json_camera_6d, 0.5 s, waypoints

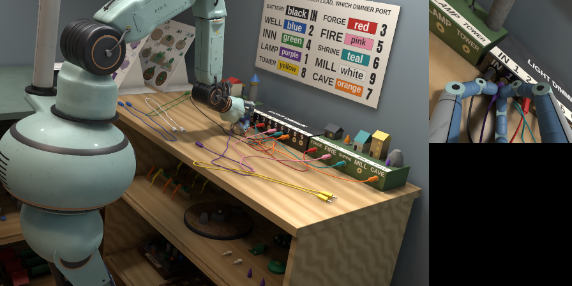R 113 -82 1735, 54 28 80, 76 24 -60, 8, tips 0 -14 133, 6 4 130, -11 8 133. Base. Camera 539, 11 -93 -34
{"arm": {"position": [0.113, -0.082, 1.735], "rotation": [0.361, -0.929, 0.081, 0.763, 0.244, -0.598], "gripper": 0.008, "thumb": [0.000, -0.014, 0.133], "index": [0.006, 0.004, 0.130], "middle": [-0.011, 0.008, 0.133]}, "base": [0.000, 0.000, 0.000]}

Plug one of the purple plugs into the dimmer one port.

{"arm": {"position": [0.118, -0.083, 1.738], "rotation": [0.371, -0.925, 0.086, 0.762, 0.250, -0.597], "gripper": 0.000, "thumb": [0.000, -0.007, 0.129], "index": [0.001, 0.001, 0.127], "middle": [-0.002, 0.001, 0.126]}, "base": [-0.001, 0.000, 0.000]}
